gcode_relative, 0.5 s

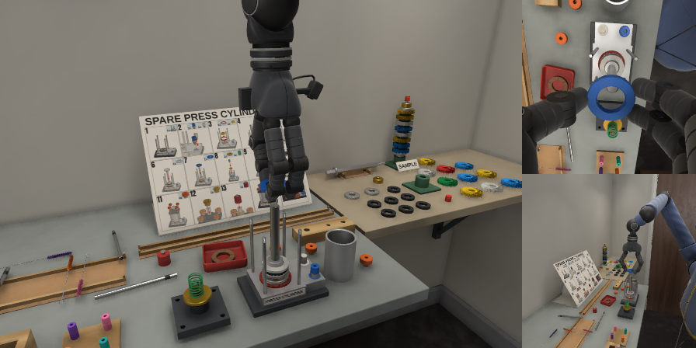R 523 95 1020, 1 -1 -100, -100 5 -1, 40, tips 0 -32 176, 15 32 178, -15 30 178. Base. Camera 56 308 1234, 86 -36 -36, -39 -92 -2

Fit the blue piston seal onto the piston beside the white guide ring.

G91 G1 X-2.6 Y0.7 Z-12.2 A0.1 B0.1 C0.0 S25.2
